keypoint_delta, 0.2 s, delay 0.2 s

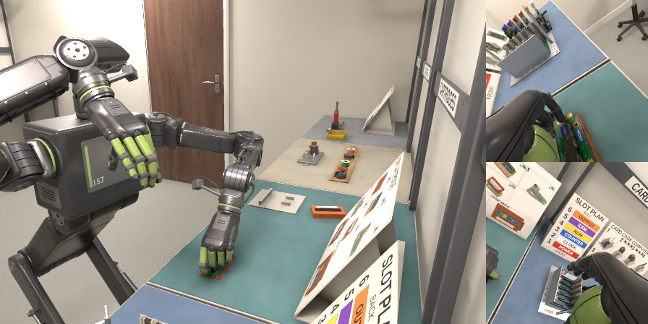R -204 231 613, 0 100 0, 84 0 -55, 96, tips 15 -12 123, 21 106 124, 4 106 125, -13 107 122, -28 104 102. L -69 524 733, -4 100 4, 33 -3 94, 24, tips 16 -20 107, 17 -74 108, 6 -44 67, -10 -40 59, -21 -40 54. Base. Camera 538, 0 33 95, 100 -1 0

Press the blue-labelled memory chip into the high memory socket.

R500500500 L501494506506502488507500497t500500500i500501499m500501507r500500504l500500504 B500500500
